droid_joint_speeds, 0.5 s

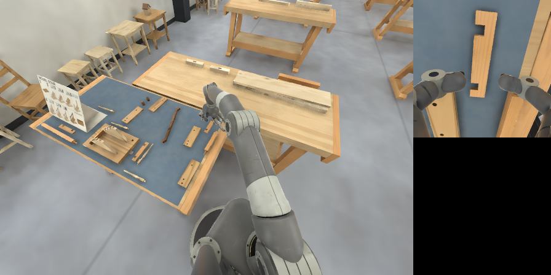R joints -49 73 6 44 -27 73 109, 527 586 50, 0 0 -100, 25 -97 0, 40, tips 0 -32 157, 30 122 159, 0 31 160, -30 116 164. Torso joints 873. Base. Camera -5 200 869, 42 33 -84, 62 -78 0

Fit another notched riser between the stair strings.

[-0.01, 0.14, -0.03, -0.13, 0.02, -0.01, 0.09, 0.74, 0.000, 0.000, 0.000, 0.000, 0.000, 0.000, 0.000, 0.000, 0.000, 0.000, 0.000, 0.000, 0.000, 0.000, 0.000, 0.000]
